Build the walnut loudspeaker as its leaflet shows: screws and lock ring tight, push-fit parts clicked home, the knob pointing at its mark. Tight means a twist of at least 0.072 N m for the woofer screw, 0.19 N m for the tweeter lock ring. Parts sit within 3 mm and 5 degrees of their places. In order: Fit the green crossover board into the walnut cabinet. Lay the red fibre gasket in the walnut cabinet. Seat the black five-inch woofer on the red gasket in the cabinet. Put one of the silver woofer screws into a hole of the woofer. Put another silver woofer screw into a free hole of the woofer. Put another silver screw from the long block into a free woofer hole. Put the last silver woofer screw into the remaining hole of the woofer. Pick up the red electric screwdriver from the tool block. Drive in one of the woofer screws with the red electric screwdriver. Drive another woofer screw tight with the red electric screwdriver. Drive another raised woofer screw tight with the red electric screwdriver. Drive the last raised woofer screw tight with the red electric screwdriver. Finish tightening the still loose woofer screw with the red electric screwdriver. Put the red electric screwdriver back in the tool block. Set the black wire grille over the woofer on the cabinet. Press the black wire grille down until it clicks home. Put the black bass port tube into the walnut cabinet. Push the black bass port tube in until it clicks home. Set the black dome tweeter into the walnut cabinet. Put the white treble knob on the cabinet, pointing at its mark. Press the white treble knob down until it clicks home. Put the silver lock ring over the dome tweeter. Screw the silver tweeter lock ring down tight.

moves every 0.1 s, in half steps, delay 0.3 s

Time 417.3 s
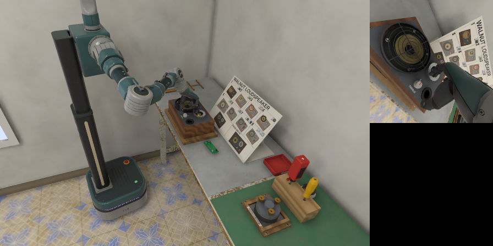C537 R515688521502592461583520551073t515502624i523587626m507593625r490541566l479539560e462626451

R539504503i501507499
R538504488i500508499
R532504476i500507499
R524504466
R513504459i500505500
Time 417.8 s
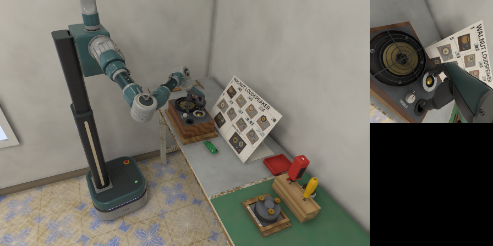C537 R523687525502592461583520552074t515502624i525590625m507593625r490541566l479539560e465640458

R499504456i500504500
R486504456
R474504463
R462504471i500498500
R455504486i500495501
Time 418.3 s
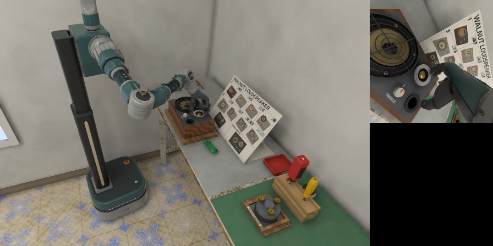C537 R528687517502592462583520552078t515502624i524597625m507593625r490541566l479539560e463633454

R451504498i501492501
R453504512i501492501
R459502523i501493501
R472500533i501494501
R482500540i501494501
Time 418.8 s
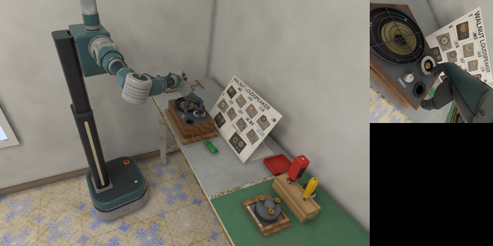C537 R519688513502592461583520552078t515502624i523596625m507593625r490541566l479539560e462612449

R495500544i501493501
R505500545
R517500541
R525500534i503497500
R533500522
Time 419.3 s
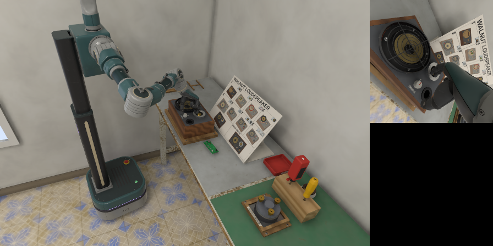C537 R515688521502592461584520551076t515502624i522592626m507593625r490541566l479539560e461628451

R537498508i505503500
R538498493i504507500
R535500479i504510499
R527500467i502512499
R516500460i502512499
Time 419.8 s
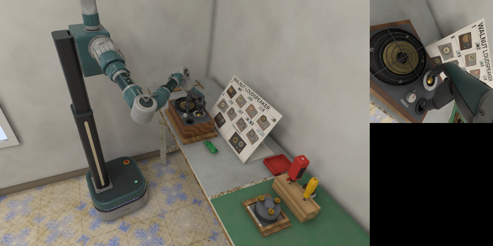C537 R523688525501592460583521551071t515502624i524583626m507593625r490541566l479539560e465642458

R500502458i501512499
R489502457i501511499
R478504461i500510499
R470504468i498507499
R462506482i497502500
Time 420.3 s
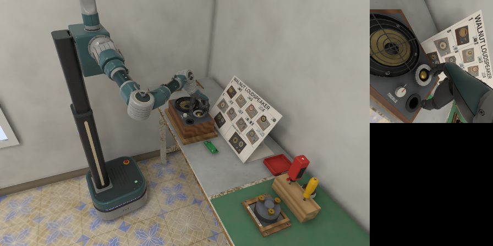C537 R527688517502592461583520552075t515502624i528591625m507593625r490541566l479539560e463634454

R456504495i496497500
R455502510i496493501
R461500522i497493501
R472500535i498493501
R482500540i499494501
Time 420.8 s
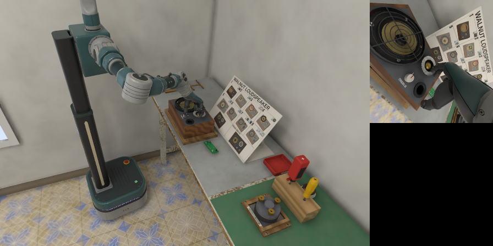C537 R519688513502592461583520552080t515502624i525600624m507593625r490541566l479539560e462612449

R496500544i500496501
R507500542i501496501
R520500539
R528500530
R535500520
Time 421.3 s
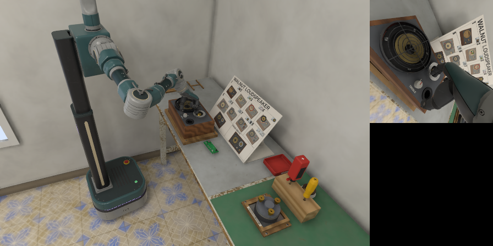C537 R515688521501592461584520551076t514502624i520592625m507593625r490541566l479539560e461630451

R537500508i503504500
R538500493i504507499
R535500479i504509499
R526500465i504511499
R516500462i503512499
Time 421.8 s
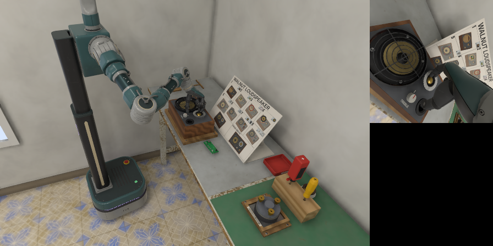C537 R523688525501592461584521551072t515502624i521584626m507593625r490541566l479539560e464643459

R509502471i502512499
Ri501512499
hold
Ri500512498
Ri500513498
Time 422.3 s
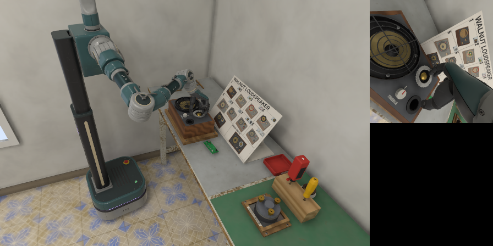C537 R527688519502592461583520552074t515502624i527588626m507593625r490541566l479539560e463638455

R500504489i499513498
R494504472i499514498
R487504462i498513498
R476506462
R467506473i496506499
R459506487i495501500
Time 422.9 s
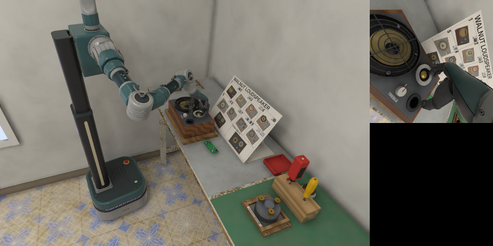C537 R527688517502592462583520552076t515502624i527593625m507593625r490541566l479539560e462634453

R458504502i495495501
R459500515i498493502
R465498527i499491502
R475498537i500491501
R489500542i500492501
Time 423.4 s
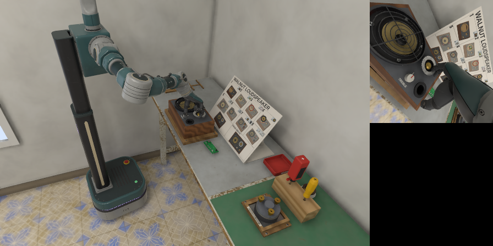C537 R519689513502592461583520552082t515502624i522604623m507593625r490541566l479539560e462611449

R503502544i501494501
R515500541i501495501
R524500536i503497500
R532500525i504499500
R537500514i505502500
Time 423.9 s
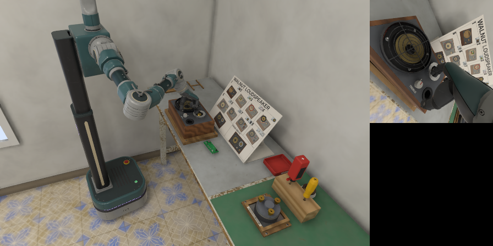C537 R515689521501592461584520551076t514502624i520592625m507593625r490541566l479539560e460634452

R538500499i505505500
R537500485i504508500
R530502472i504511499
R521502463i503512499
R507502455i502513499
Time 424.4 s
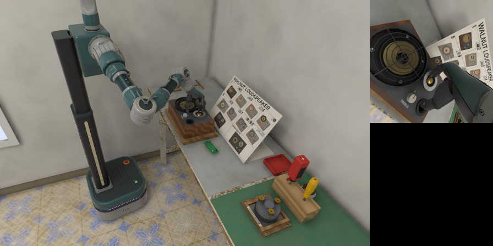C537 R523689525501592460584521551071t515502624i523583626m507593625r490541566l479539560e464644459

R496504453i501513499
R485504457
R476506462i500510498
R468506471i498506499e502390480
R461506486i497501500
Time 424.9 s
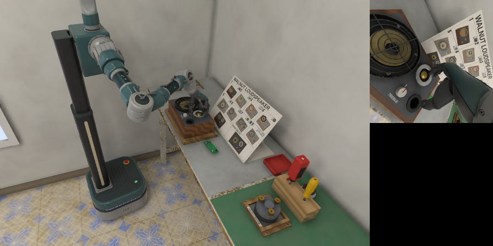C537 R527688517502592462583520552075t515502624i527590626m507593625r490541566l479539560e462636453

R456504501i496496501
R457502515i496493501
R465498527i497492501e489564498
R475500537i498492501e484616503
R489500542i500493501
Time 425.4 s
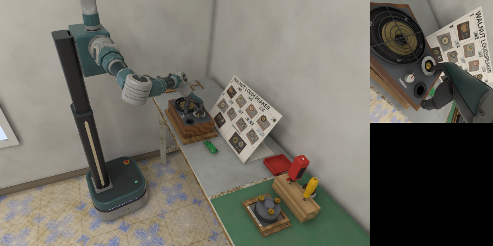C537 R519689513502592461583520552080t515502624i525601624m507593625r490541566l479539560e462612449

R503502544i501495501
R515502541i501495501
R524502536
R530500525
R536500513i503502500
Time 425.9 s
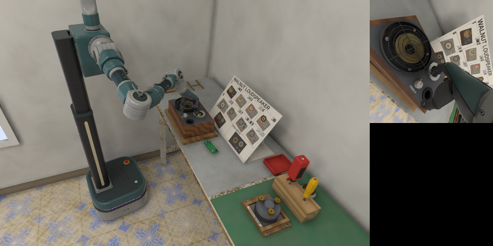C537 R515689521502592461584520551076t514502624i521592625m507593625r490541566l479539560e460634452

R540500499i504506500
R537502485i504509500
R530502470i505511499
R520502461i504512499
R509504454i504513499
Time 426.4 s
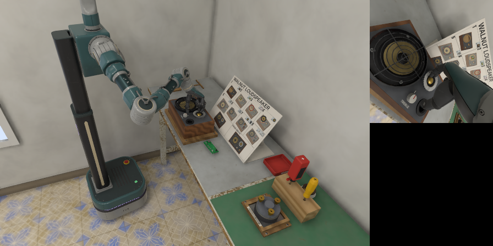C537 R523689525501592461584521551071t515502624i521584626m507593625r490541566l479539560e464644459

R498504454i502512499
R494506460i501511499
R497508473
Ri497503499
Ri495501500
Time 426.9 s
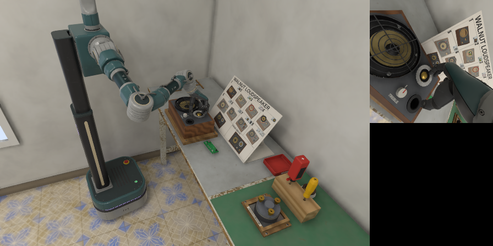C537 R527688518502592462583520553076t515502624i528592626m507593625r490541566l479539560e462635454

Ri494499500
Ri493498500
Ri492497500
Ri492496501
R502504489t500497500i492498501m500503500
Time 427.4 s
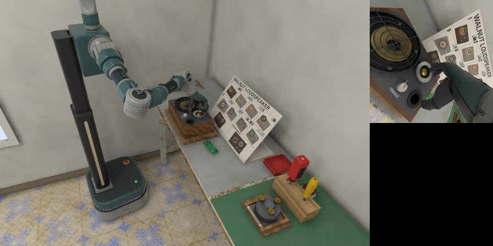C537 R526688516503593463582519554079t515502624i531598624m507593625r490541566l479539560e461631451

R502490489i491498501
R503482490496502501500i492497501
R501480502503488503500i499499501
R498488511510476505500i501500500
R499496515515470507500i502500500
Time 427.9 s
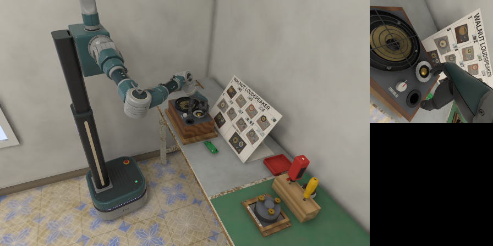C537 R526688515502592462583520553081t514499624i522596625m507595625r490541566l479539560e461630451

R499504515515468507500i503500500
R502506516517468507500i503500500
R502506516517468507500
R503504516517468507500
R502504516517468507500
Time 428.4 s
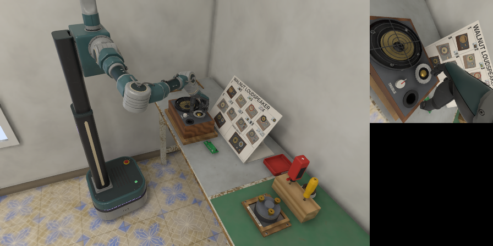C537 R527686517504595470570519569082t514499624i521595625m506595625r490541566l479539560e461621449

R502504516517468507500
R502506516517468507500
R502506516517466507500
R502508516515468507500
R501512515513472506500
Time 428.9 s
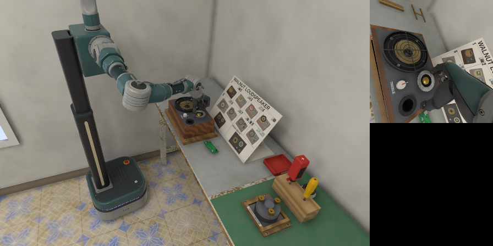C537 R528688521504599486547511588082t514499624i524595625m507595625r490541566l479539560e460621449

R500518513510480505500
R498524507507488502500
R497524503
R496516499
hold
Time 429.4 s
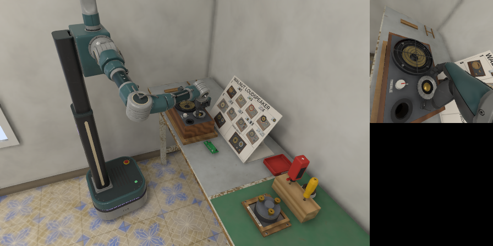C537 R529691525500600499523501597082t514499624i524595625m507595625r490541566l479539560e461636453

hold
Rt501501500i500499500m500498500
Rt501505500i500495500m500494500
hold
Rt500506500i500495500
Rt500506500i500495500m500495500
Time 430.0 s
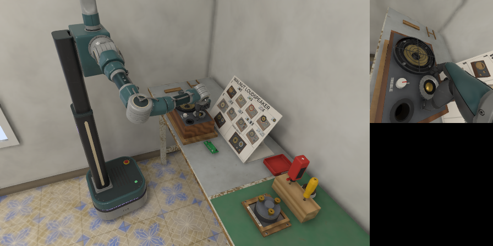C537 R529694526501600501521499598081t515499624i523595625m507596625r490541566l479539560e461639454

Rt500506500i500495500m500495500
Rt500506500i500495500m500495500
Rt500506500i500495500m500495500
Rt500506500i501500500m500495500
Rt500502500i500499500m500500501
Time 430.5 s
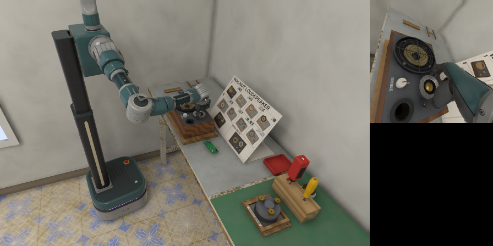C537 R529694526500600500521500598067t515505624i523586625m506588625r490541566l479539560e461639454

Rt500509500i500496500m500497500r500500499l500500499
Rt501517500i499492500m500494500r500500497l500500497
Rt501521499i499489500m500491499
Rr500500497
Rt501521498i499489499m500490498r500500497l501501498
Rm500490499l501501498
Rr500500497l501501498
Rr500500497l500500498
R496502501500506500500
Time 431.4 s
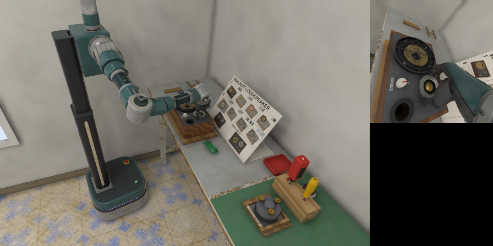C537 R529694526500600500521500598063t515508624i524585625m506586625r490540562l479540556e461638454

R496502501500524500500r500501497l500500498
R497502499498542501500
R497502499498550501500
R499502498500546500500t506521499r499501499l500501498
R499502498500528500500
Rt509521499r499501499
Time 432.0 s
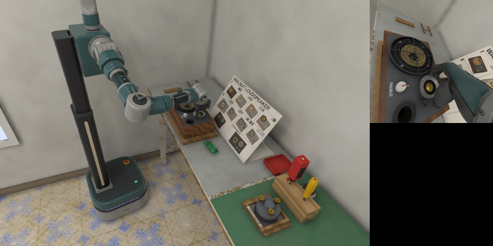C537 R529694526500600500534500594062t512508624i525584625m507586625r490541558l479540553e460635452

hold
hold
Rt509521498m498489498r500501499
hold
hold
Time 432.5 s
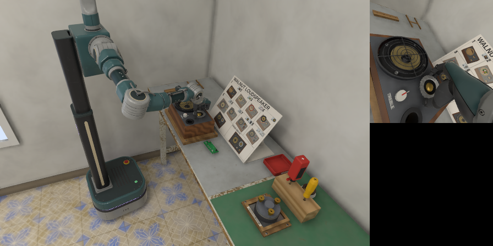C537 R529694526500600500552500586062t512508624i525584625m508587625r490542556l478541551e459630450

R497502499498518501500
R497502499500530500500
R497502499500524500500t508520498i497489500
hold
hold
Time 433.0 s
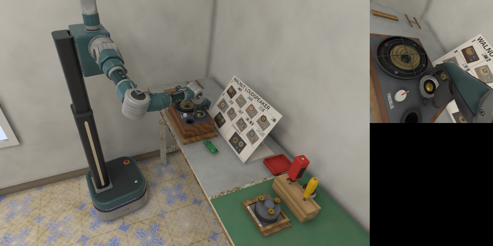C537 R529694526500600500555500584062t514508624i525585625m507586625r490543556l478541551e459630450

Rt510520498
hold
hold
Rt503510500i498494500m499494500
Rt498500500i501500500m501500500
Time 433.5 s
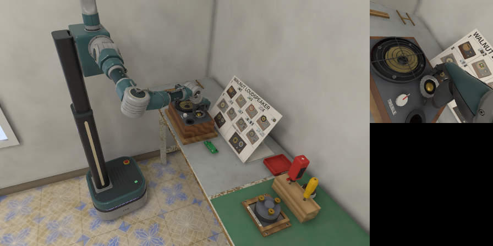C537 R529694526500600500562500579062t516508624i525585626m507587625r490543556l478541551e459628449

Rt498499500i500501500m500501500
Rt499499500i500502500m500502500
Rt499498500i499502500m499502500
Rt499497500i499502500m499503500
Rt499491500i499508500m499508501r500499504l500499503
Rt499491500i499508500m499508501
Rt499492500i499505500m499508501r500498507l501498506
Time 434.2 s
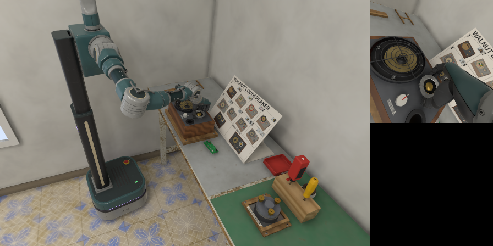C537 R529694526500600500563500578068t516506625i525588626m507590625r490543556l478541551e458628449

Rt500499500m499507500l500499503
Rt500502500i500499500r500500504
Rm500505500r500500502l500500502
Rm500503500r500500502
Rt500501500m501500500r500499502l501500503
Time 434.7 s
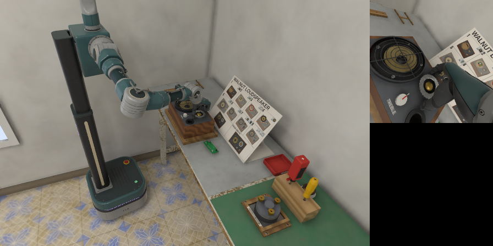C537 R529694525500600501563499578084t515497625i524595626m506597625r490541563l478539556e458628449

Rt500509501i499496501m500495501r500499500l501500501
Rt501516501i499492501m500491500r500500497l501500498
Rt501519500i499491500m500489500
Ri500493500m500491500r500500497
Rt500509499r500500497l501501498
R499500503t500504500i500496500l501501498
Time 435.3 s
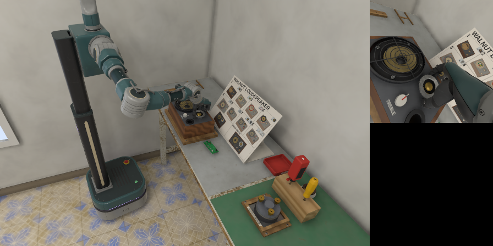C537 R529694526500600500563500578070t515506625i523589627m506592625r490540563l479539557e459628449

R497486503t500502500i500497500m500498500r500500497l500501498
R496468501500502500500t500501500i500499500m501500500r500501498l500500498
R492450503499504498500t500497499i500501499m500502500l500500499e499460492
R484444503499506498500t500492499i500506499m500506500r500501502l500500502e487494492
R469438507500512500500t500491499m500505500r500499505l500499504e469536490
R458428507501520502500t500493500i500505500m500504500r500499504
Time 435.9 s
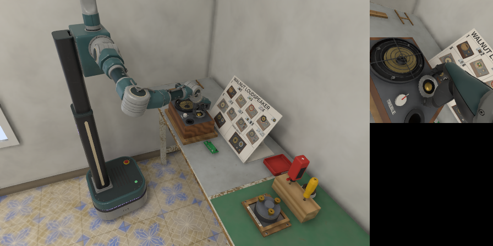C537 R529691526500600500563500577064t515509625i524587626m506588625r490540559l479541554e459624449

R450418507500524500500r500500502
R444412509500526500500r500500502l500500502
R445412511498526501500r500500502
R448418510498526501500r500500502
R457432509498520501500r500500502l501500501
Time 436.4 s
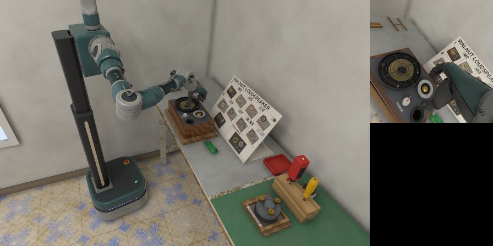C537 R522675527500600500572500569080t515499624i524594625m506594625r490540563l478539557e452630446

R467448508500516500500
R479470507
hold
hold
hold
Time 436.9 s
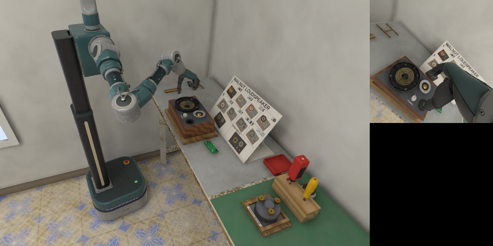C537 R510656529501600500585499553080t515499624i524594625m506594625r490540566l479539559e451632446

R498498501
hold
hold
hold
hold
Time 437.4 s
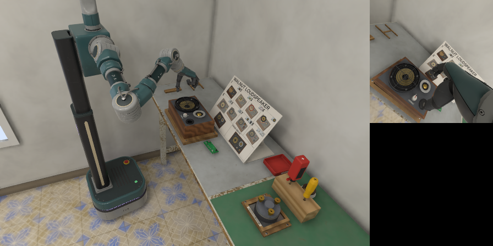C537 R509655529501600500585500552080t515499624i524594625m506594625r490540566l479539559e451632446

hold
hold
hold
hold
hold
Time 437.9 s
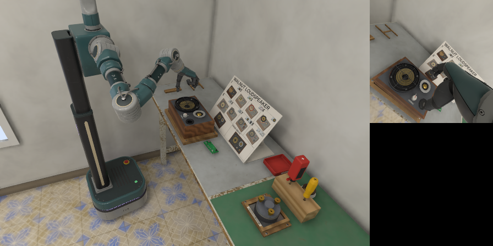C537 R509655529500600500585500552080t515499624i524594625m506594625r490540566l479539559e451632446

done
